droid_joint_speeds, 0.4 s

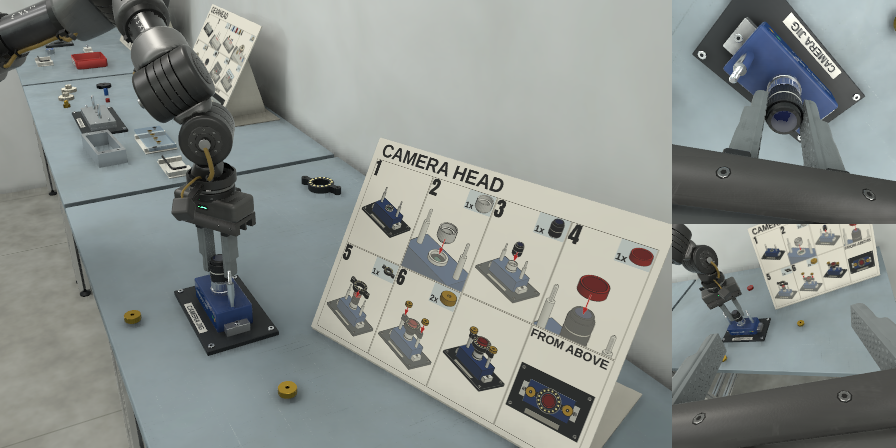R joints 54 75 -14 117 -56 20 -83, 513 -339 1173, 59 75 -30, 77 -64 -6, 110. L joints 114 5 -127 81 -58 28 -125, 590 107 908, 0 0 -100, -93 37 0, 29. Torso joints 655. Camera 889 -715 1414, -13 88 -45, 99 15 0

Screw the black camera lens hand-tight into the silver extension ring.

[0.00, 0.00, 0.00, 0.00, 0.00, 0.00, 0.00, 0.00, -0.08, 0.03, 0.16, -0.05, -0.18, -0.08, 0.78, 0.63, 0.000]
